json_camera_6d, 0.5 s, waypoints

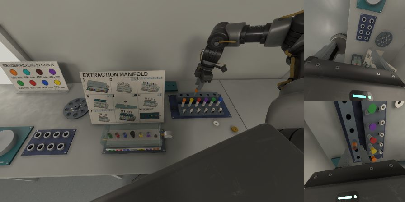R 279 -93 698, 0 62 79, 3 79 -62, 30. L -525 59 266, 1 62 79, 3 -79 62, 110. Base. Head -21 52. Camera 626, 0 -62 -79
{"right": {"position": [0.279, -0.093, 0.698], "rotation": [1.000, -0.025, 0.014, 0.028, 0.788, -0.615], "gripper": 0.030}, "left": {"position": [-0.525, 0.059, 0.266], "rotation": [-1.000, -0.019, 0.022, 0.029, -0.785, 0.619], "gripper": 0.110}, "base": [0.000, 0.000, 0.000], "head": [-0.370, 0.907]}

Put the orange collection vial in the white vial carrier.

{"right": {"position": [0.279, -0.069, 0.729], "rotation": [1.000, -0.020, 0.021, 0.028, 0.787, -0.616], "gripper": 0.030}, "left": {"position": [-0.525, 0.059, 0.267], "rotation": [-1.000, -0.019, 0.022, 0.029, -0.785, 0.619], "gripper": 0.110}, "base": [0.000, 0.000, 0.000], "head": [-0.369, 0.906]}
